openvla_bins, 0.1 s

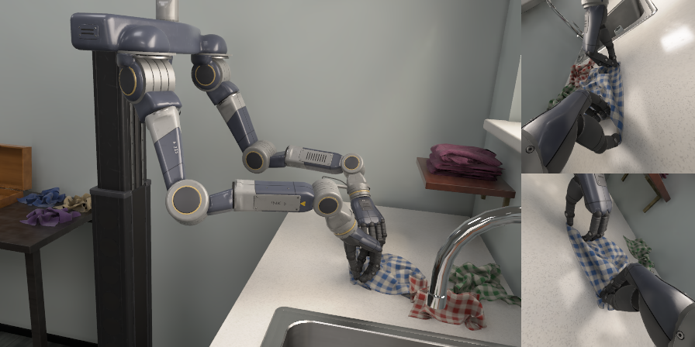R 236 245 1122, -3 98 22, 92 -6 40, 0, tips 13 45 124, 22 50 126, 2 50 126, -12 47 121, -28 49 109. L 283 208 1291, 1 97 23, -20 -22 95, 39, tips 15 -19 124, 21 -73 125, 4 -73 125, -12 -71 122, -28 -73 109. Base. Camera 1442, 5 -97 -25

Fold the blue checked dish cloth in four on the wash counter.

128 128 128 128 128 128 0 128 128 128 128 128 128 128 128 128 128 128 128 128 128 128 128 128 128 129 129 129 61 128 126 128 128 129 128 128 128 128 128 128 128 128 128 128 128 128 128
